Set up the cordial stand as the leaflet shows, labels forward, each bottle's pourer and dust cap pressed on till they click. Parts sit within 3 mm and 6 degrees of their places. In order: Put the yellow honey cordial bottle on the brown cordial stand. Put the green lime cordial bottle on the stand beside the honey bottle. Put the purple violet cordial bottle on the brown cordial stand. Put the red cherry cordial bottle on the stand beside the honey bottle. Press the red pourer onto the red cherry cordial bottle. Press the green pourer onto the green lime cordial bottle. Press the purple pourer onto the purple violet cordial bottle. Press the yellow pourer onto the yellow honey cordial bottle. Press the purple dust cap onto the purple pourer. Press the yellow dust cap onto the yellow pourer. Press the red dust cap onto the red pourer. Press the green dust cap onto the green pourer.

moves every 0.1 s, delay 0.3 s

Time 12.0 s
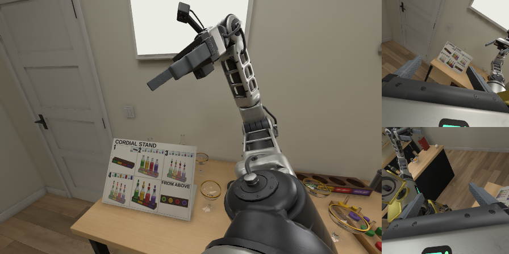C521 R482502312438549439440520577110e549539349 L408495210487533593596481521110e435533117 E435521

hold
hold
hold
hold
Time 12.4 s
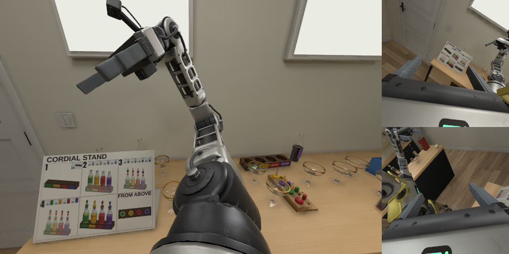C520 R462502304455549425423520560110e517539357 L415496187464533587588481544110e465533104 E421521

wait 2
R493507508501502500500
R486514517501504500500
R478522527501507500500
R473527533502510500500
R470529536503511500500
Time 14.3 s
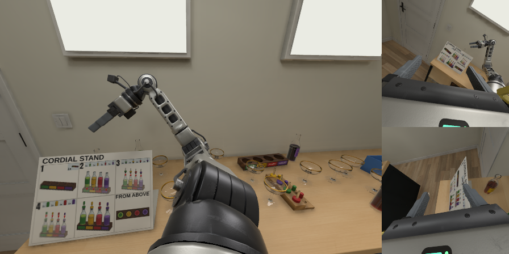C520 R423538351425559469469511594084e507562354 L416496186463533587587481545110e466533103 E420521

R471530536504513498500e488503498
R471530535503512498500
R471531535503512498500
R472531535503511498500
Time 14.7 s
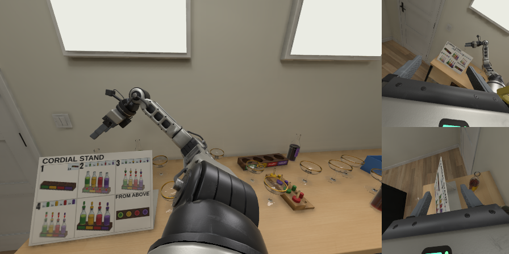C520 R413550365423562485487507599072e506563354 L416496186463533587587481545110e466533103 E420521

R473531534503510498500
R474529531502509499500
R477525527502508499500
R483519520502506499500
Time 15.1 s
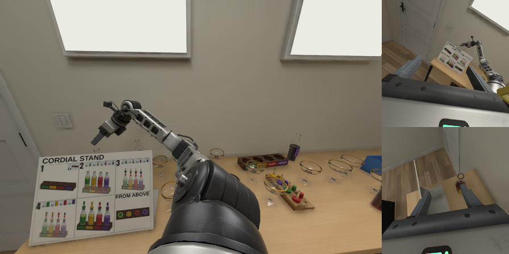C520 R399565382425566503506503600072e497564352 L416496186463533587587481545110e466533103 E420521

R488512514502504499500
R494505508501503500500
hold
R500500501
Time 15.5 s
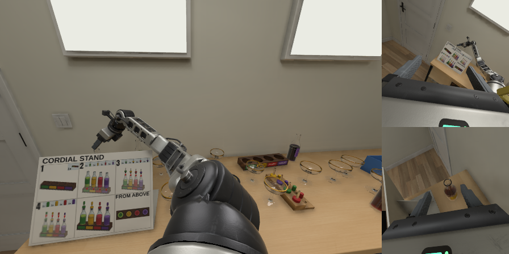C520 R390577393427568512517501599072e486565349 L416496186463533587587481545110e466533103 E420521

hold
hold
hold
hold
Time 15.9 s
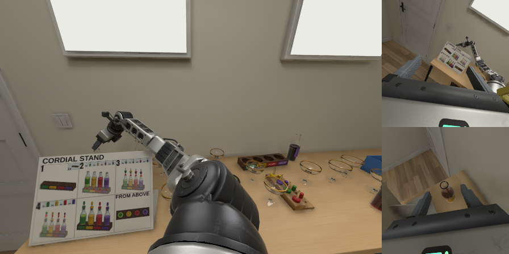C520 R388578395428568514520500598072e484564349 L416496186463533587587481545110e466533103 E420521

hold
R500499500e505493505
Re510487508
Re510485508
R500500500e509487506
Re508486506
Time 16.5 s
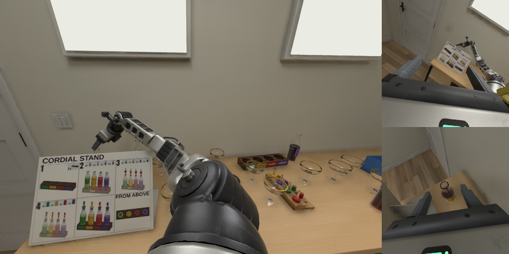C520 R388578396428568514520500598072e485563349 L416495186463533587587481545110e466533103 E420521

Re507485506
Re506486505
Re505487504
Re505487503
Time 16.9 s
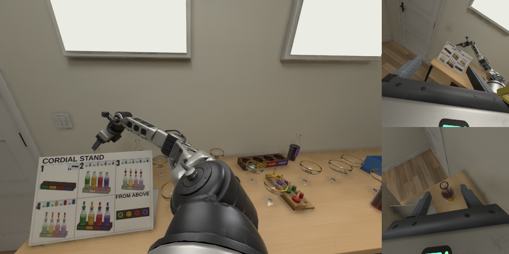C520 R388578395428568514520500598072e489557352 L416496186463533587587481545110e466533103 E420521

Re503487503
Re503489502
Re502489502
Re502487502
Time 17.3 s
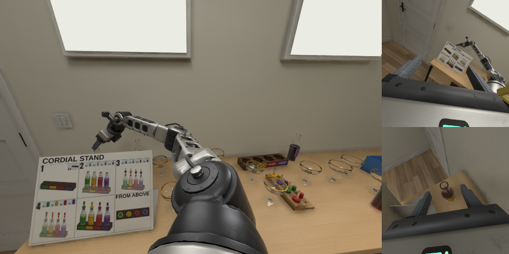C520 R388578396428568514520500598072e491551354 L416495186463533587587481545110e466533103 E420521

hold
Re501491501
Re502488501
Re501488501
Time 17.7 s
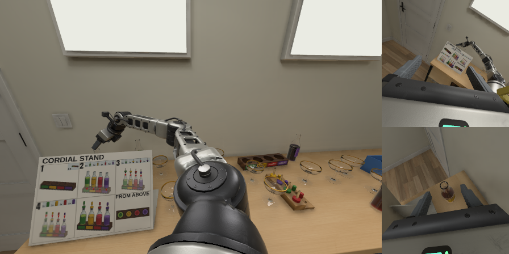C520 R388578396428568514520500598072e492546355 L416496186463533587587481545110e466533103 E420521

hold
hold
hold
hold
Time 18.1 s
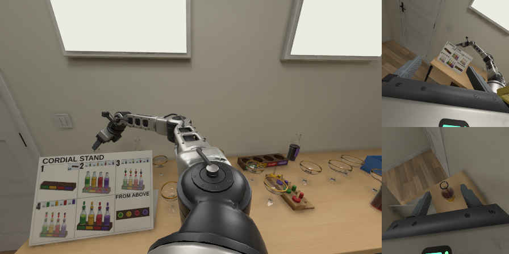C520 R388578396428568514520500598072e492542355 L416496186463533587587481545110e466533103 E420521

R493511500500500500493
R486522501500500500486
R481528501
R480526502
R482521502
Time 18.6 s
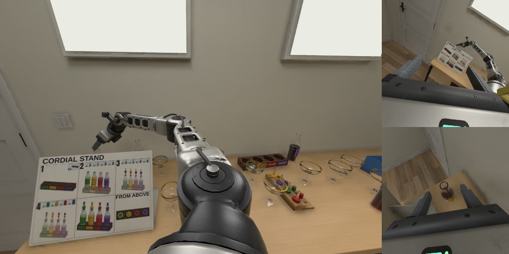C520 R387580396428567514520500598064e491542355 L416496186463533587587481545110e466533103 E420521

R486515502501500500500
R492508502
hold
hold
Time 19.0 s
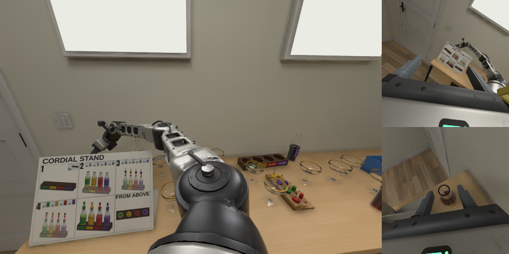C520 R379591396428568514519501598058e480547351 L416496186463533587587481545110e466533103 E420521

R500500500500500500460
R500500500500500500460
R500500500500500500460
R500500500500500500473
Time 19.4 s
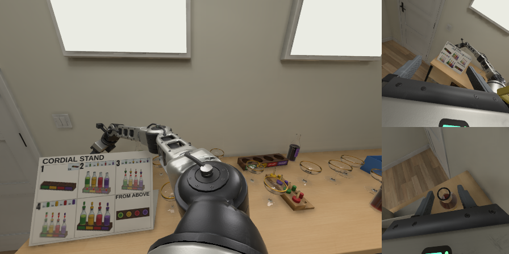C520 R377593397428568514519500598058e477548349 L416496186463533587587481545110e466533103 E420521

hold
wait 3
R503489501
R508477502500501500500
R522468503500505501500
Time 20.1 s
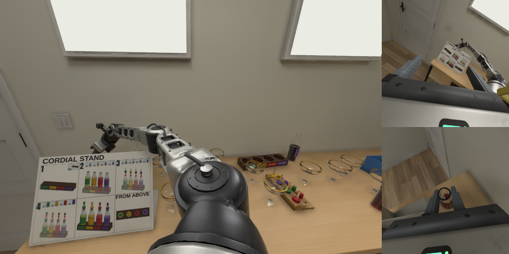C520 R377593397428567514519500598027e477548349 L416496186463533587587481545110e466533103 E420521

R538467503500508501500
R548468505500509501500
R549469505500510501500
R548471506500510501500
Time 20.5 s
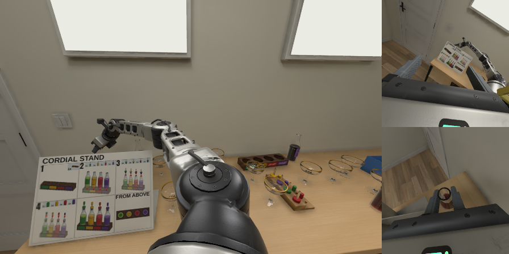C521 R382586397429568517522500597027e484544352 L416496186463533587587481545110e466533103 E420521

R548471507500511501500
R550472508500512501500
R551473508500512501500
R551475509500512501500
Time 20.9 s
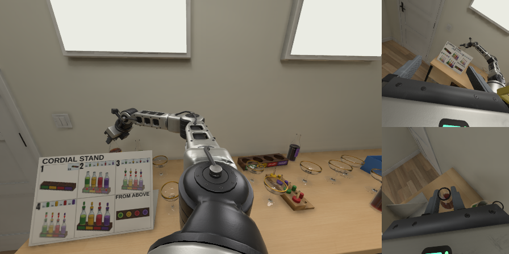C520 R402574400432568527537500593027e506540357 L416496186463533587587481545110e466533103 E420521

R551475510500513501500e534507493 Le500499500
R552476510500513501500
R553478510500513501500
R554480511501514500500
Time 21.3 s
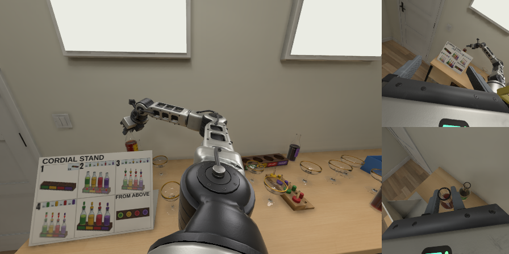C520 R421564403437568538551500586027e524540356 L416496186463533587587481545110e466533103 E420521

R554482511501514500500
R555484511500514500500e525510488
R555485512500515501500
R556487512500515501500
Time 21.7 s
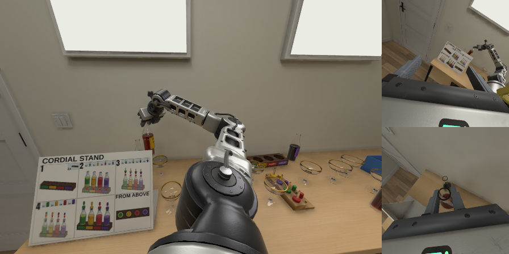C520 R444555407445568549567500574027e537543352 L416495186463533587587481545110e466533103 E420521

R557489511501516500500
R557491511501516500500e521506486
R556493511500516500500e518506487
R557495511500517500500e517504487
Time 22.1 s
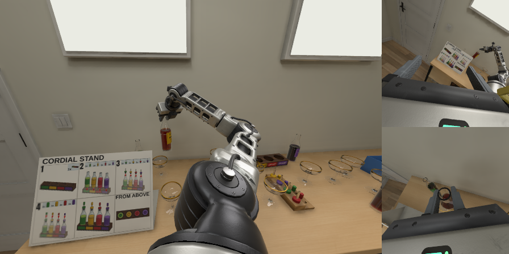C521 R470550413459568561583500556027e548546347 L416496186463533587587481545110e467533103 E420521

R557497511500518500500e517504486
R558499510501518500500e516504486
R558501509500517500500e515504486
R558503509500518500500e514504486
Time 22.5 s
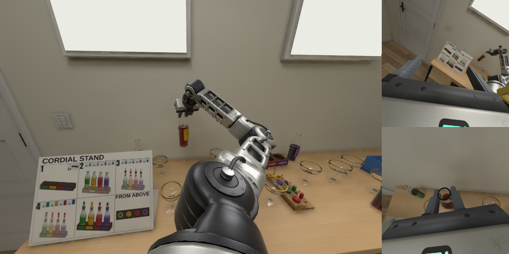C521 R495547417475568569594500534027e556548341 L416496186463533587587481545110e466533103 E420521

R557505508500518500500
R557507507500518500500
R556508506500517500500
R556510505501517500500e509503489
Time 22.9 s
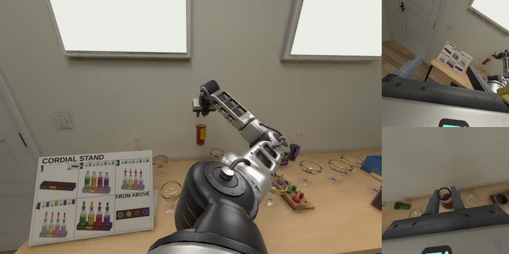C520 R520548422494568573600500508027e562549335 L416495186463533587587481545110e466533103 E420521

R556511505501517500500e506505492
R556513504500517500500e505504493
R555514503500516500500e505503493
R554515502500515500500e504503494
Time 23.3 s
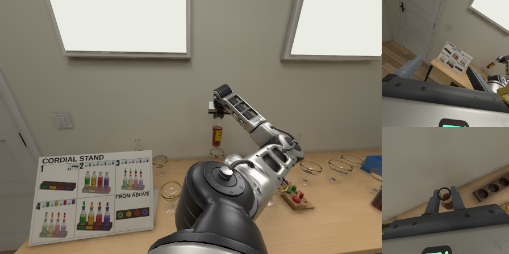C520 R545552425513567573598500482027e567550329 L416495186463533587587481545110e466533103 E420521

R554516501500515500500
R553517501500514500500
R553518500500513500500
R551519500500512500500
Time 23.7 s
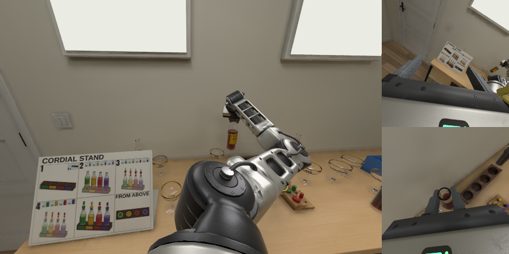C520 R569559427530567567591500459027e569552326 L416495186463533587587481545110e466533103 E420521

R550519499500511500500e497503504
R543517499500510500500
R536515499500508500500
R527511499500505499500
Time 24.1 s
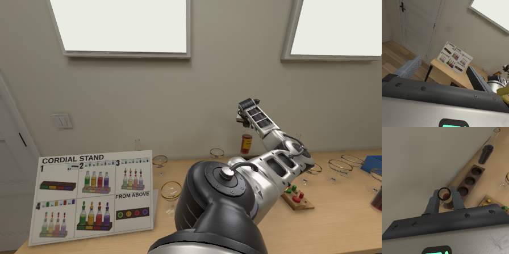C520 R592568427543567560581501441027e570552325 L416495186463533587587481545110e466533103 E420521

R519507499500503499500
R509502500
hold
R499497500500500500500
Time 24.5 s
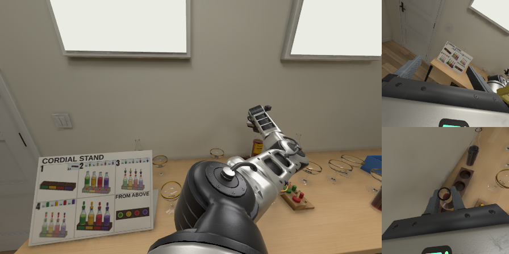C521 R609576427550567554573500432027e568553327 L416495186463533587587481545110e466533103 E420521

hold
hold
hold
hold
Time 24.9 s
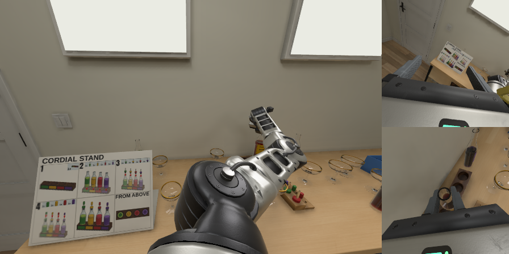C520 R612576427551567553572500431027e568552328 L416495186463533587587481545110e466533103 E420521

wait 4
R506500506
R512502512
R510506511
R505508506
R502509502
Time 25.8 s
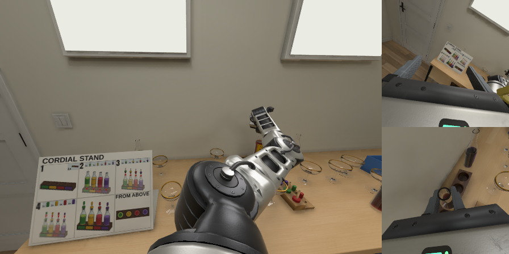C520 R614577429551567553572500431027e567552330 L416495186463533587587481545110e466533103 E420521

R500511501
R499517500
R499521500
R500519499
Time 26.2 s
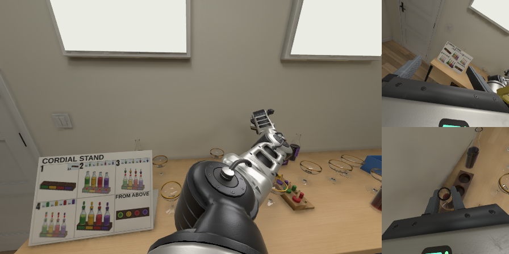C520 R616581431551567553572500431027e563550335 L416495186463533587587481545110e466533103 E420521

R499512499
R499505499
hold
hold
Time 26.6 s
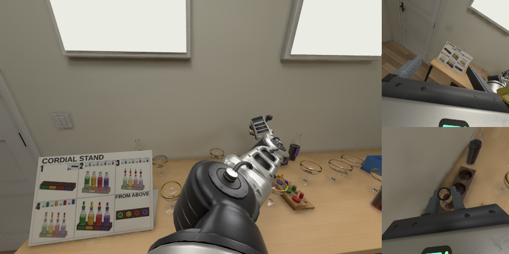C521 R616589431551567553572500431027e561554335 L416495186463533587587481545110e466533103 E420521

R500499500500500500531
hold
hold
hold
R499499498
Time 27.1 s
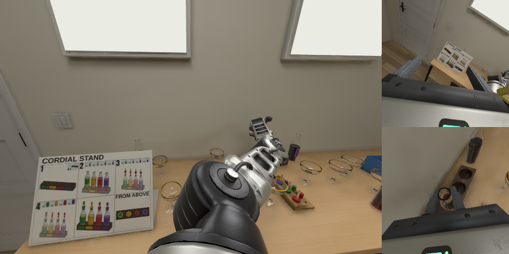C520 R616591431551567553572500431038e561555335 L416495186463533587587481545110e466533103 E420521

R494491493e513499487
R487483488
R475481488500499500500
R462484492500497501500
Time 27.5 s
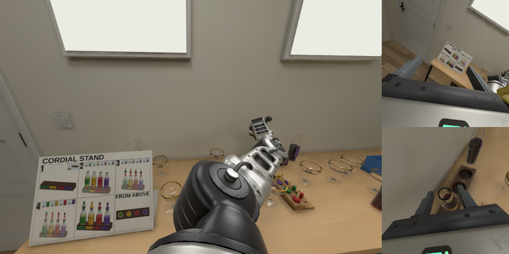C520 R616591431551567553572500431058e562555335 L416496186463533587587481545110e466533103 E420521

R452491498500496500500
R448496501500496500500e500507498
R445498503499495501500e496507502
R444498503499495501500e495504505
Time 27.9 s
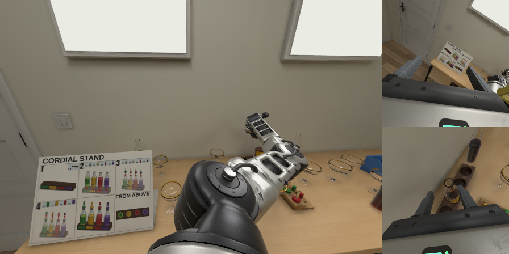C520 R608584427551567554573500432058e569555326 L416496186463533587587481545110e466533103 E420521

R443498503500495500500
R443498502500495500503e496492508
R443499501500495500500e495489510
R444499500500495500500e491494513
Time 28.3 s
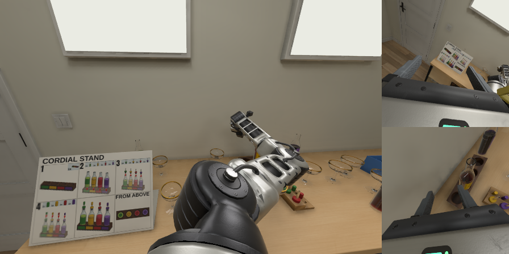C520 R585582428547567557577500437058e568558326 L416496186463533587587481545110e466533103 E420521

R444499500499495501500e488498514
R444498499499494501503e486497516
R444498498500494500500e485498516
R444499498500493500500e484497516
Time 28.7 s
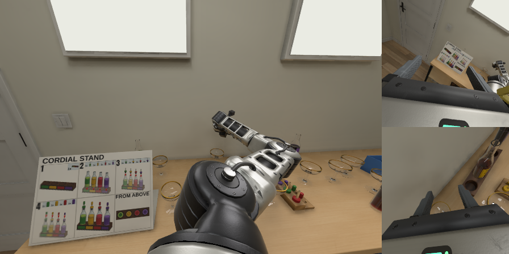C520 R558581428542567561582500443061e566555330 L416496186463533587587481545110e466533103 E420521

R444499497500493500500e482496517
R444499496500493500503e480497517
R444499496500492500500e479496517
R444499495500491500500e479493516
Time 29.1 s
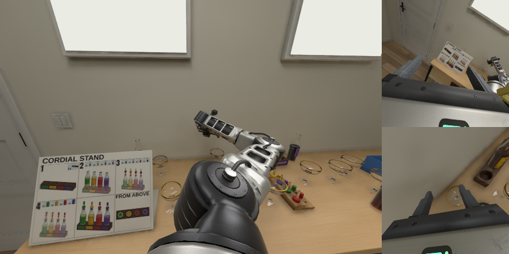C520 R534580428536567565587500451064e559553337 L416496186463533587587481545110e466533103 E420521

R443500494500490500500e478494515
R443500494500490501504
R444500493500489500500
R444501492500489500500
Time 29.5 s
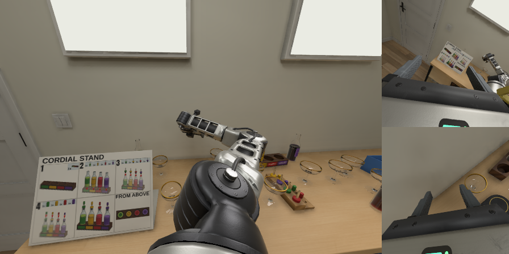C520 R512580426530567568592500460067e550551345 L416495186463533587587481545110e466533103 E420521

R443501492500490500500
R443501493500490500500
R444502492500490500500
R444502492500490500500
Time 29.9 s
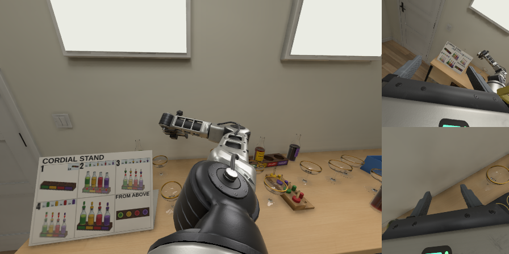C520 R485580423517567572597500477071e539547351 L416496186463533587587481545110e466533103 E420521

R444502493499491501500
R445502493500492501500
R448502494500492500500
R451502495500493500500e461489500 Le500500501
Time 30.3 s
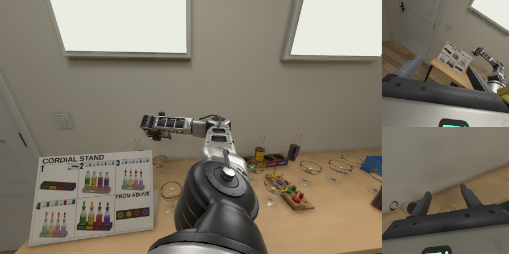C520 R460581420507567574600500491071e524542356 L416496186463533587587481545110e466533103 E420521

R458502496500495500500
R464500498500497501500
R471502498500497500500
R478501498
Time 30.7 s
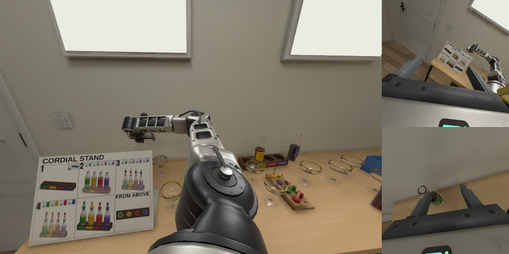C520 R437582417499567574600500502071e507538357 L416496186463533587587481545110e466533103 E420521

R488500499
R496500500500499501500
hold
hold
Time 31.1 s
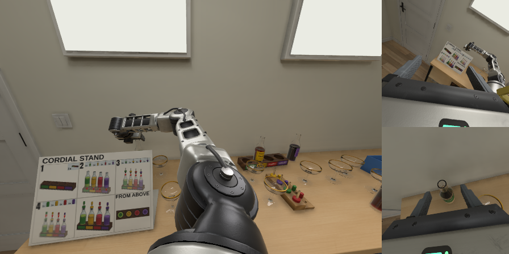C520 R424582416496567574600500506071e495535356 L416495186463533587587481545110e466533103 E420521

hold
hold
hold
hold
